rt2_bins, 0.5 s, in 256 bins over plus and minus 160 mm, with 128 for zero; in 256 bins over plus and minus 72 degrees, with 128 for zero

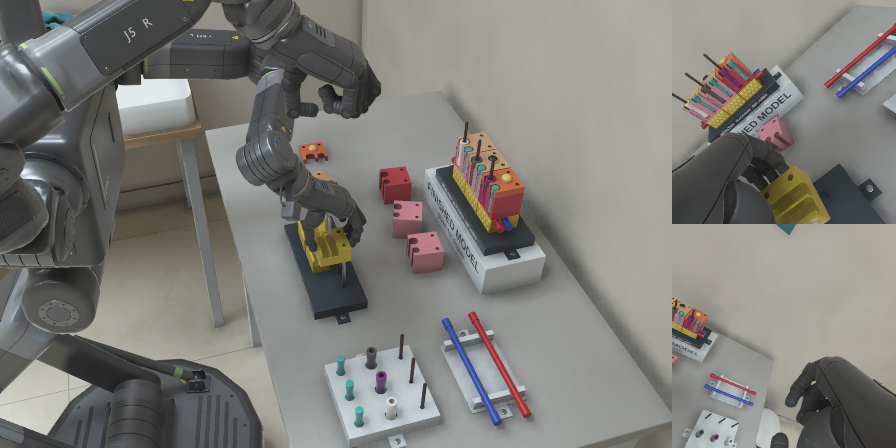R 423 -241 535, 0 0 -100, 100 0 0, 16, tips 17 25 106, 17 68 108, 6 43 74, -10 40 66, -21 39 60. L 434 -30 129, -2 2 -100, -98 -17 1, 51, tips 15 -13 124, 21 -80 125, 4 -79 126, -12 -79 122, -28 -76 109. Base. Camera 381 -965 1037, 5 73 -68, 100 -7 -1

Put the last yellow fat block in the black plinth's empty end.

0 128 128 128 128 128 128 213 128 128 128 128 128 128 128 128 128 128 128 128 128 128 128 128 128 78 128 128 128 159 128 128 128 128 128 128 128 128 128 128 128 128 128 128 128 128 128 128
